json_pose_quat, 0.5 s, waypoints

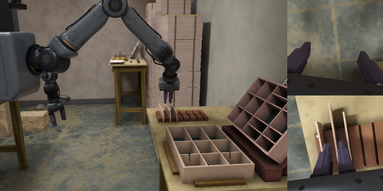R 329 -682 941, 32 10 -94, 31 -95 0, 16. L 390 -5 747, 1 -14 -99, -100 -1 -1, 94. Base. Camera -871 -855 1291, 94 23 -26, 24 -97 -1
{"right": {"position": [0.329, -0.682, 0.941], "rotation": [0.026, -0.973, -0.154, -0.171], "gripper": 0.016}, "left": {"position": [0.390, -0.005, 0.747], "rotation": [0.048, 0.709, -0.702, 0.054], "gripper": 0.094}, "base": [0.000, 0.000, 0.000]}

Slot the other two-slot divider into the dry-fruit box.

{"right": {"position": [0.330, -0.682, 0.902], "rotation": [0.026, -0.974, -0.149, -0.171]}}
